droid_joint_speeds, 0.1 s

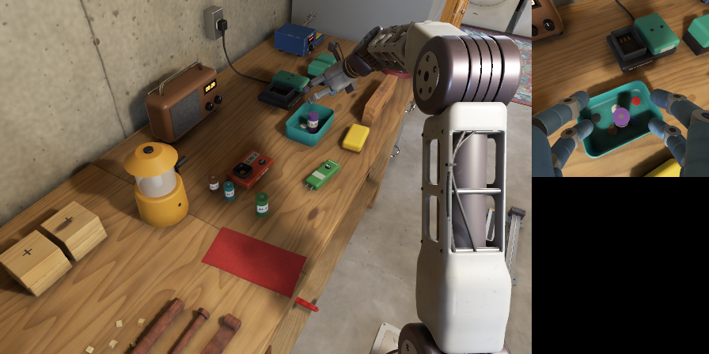R joints 58 34 81 40 36 28, 789 -591 153, 61 -24 -76, -38 -93 -1, 66, tips 18 -41 147, 18 41 147, -18 41 147, -18 -40 146. Torso joints 362. Camera 447 312 722, 36 -62 -70, -86 -51 1

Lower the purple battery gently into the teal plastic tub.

[0.13, -0.32, 0.20, -0.04, 0.17, -0.02, 0.41, 0.000, 0.000, 0.000, 0.000, 0.000, 0.000, 0.000, 0.000, 0.000, 0.000, 0.000, 0.000, 0.000]
